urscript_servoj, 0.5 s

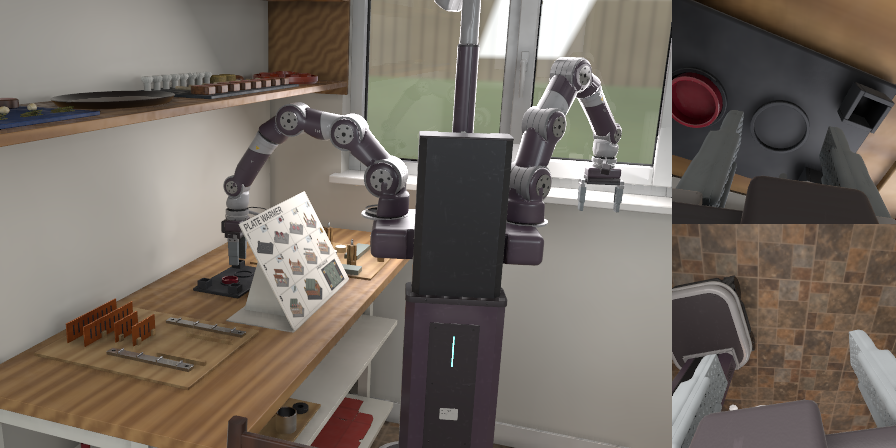R joints 47 18 6 112 0 43 -47, 303 -450 236, 0 0 -100, 0 -100 0, 94. L joints 78 43 25 77 -1 34 8, 154 630 65, -1 0 -100, 100 -10 -1, 60. Torso joints 727. Base. Camera -1830 148 717, 96 9 -26, 10 -99 2
servoj([0.8238, 0.3191, 0.1027, 1.9624, -0.0010, 0.7579, -0.8232]) # right
rq_move(0) # right
servoj([1.3541, 0.7569, 0.4340, 1.3521, -0.0239, 0.5978, 0.1401]) # left
rq_move(92) # left
set_torso([0.727])
set_base([0.000, 0.000, 0.0000])

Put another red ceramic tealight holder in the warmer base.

servoj([0.8246, 0.3198, 0.1027, 1.9618, -0.0002, 0.7584, -0.8245]) # right
servoj([1.0866, 0.6366, 0.4878, 1.4770, -0.0157, 0.5334, 0.6581]) # left
rq_move(81) # left
set_base([0.000, 0.000, 0.0002])
